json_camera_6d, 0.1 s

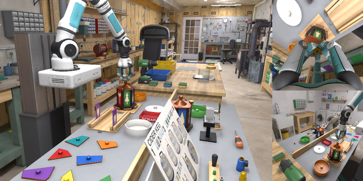R -70 -81 1536, 4 93 36, -92 -11 38, 20, tips 0 -16 146, 15 -5 146, 11 14 146, -12 16 146, -18 -6 146. Base. Camera 554, 1 -97 -26
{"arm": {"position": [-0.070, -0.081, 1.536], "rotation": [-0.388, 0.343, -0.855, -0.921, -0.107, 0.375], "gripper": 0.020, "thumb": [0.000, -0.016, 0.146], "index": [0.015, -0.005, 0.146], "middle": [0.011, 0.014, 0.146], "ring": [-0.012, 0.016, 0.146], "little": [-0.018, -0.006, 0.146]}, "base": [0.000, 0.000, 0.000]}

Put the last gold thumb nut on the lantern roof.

{"arm": {"position": [-0.098, -0.087, 1.553], "rotation": [-0.308, 0.359, -0.881, -0.951, -0.089, 0.296], "gripper": 0.005, "thumb": [0.000, -0.006, 0.140], "index": [0.000, 0.000, 0.136], "middle": [-0.001, 0.002, 0.137], "ring": [-0.002, 0.003, 0.137], "little": [-0.004, 0.001, 0.138]}, "base": [0.000, 0.000, 0.000]}
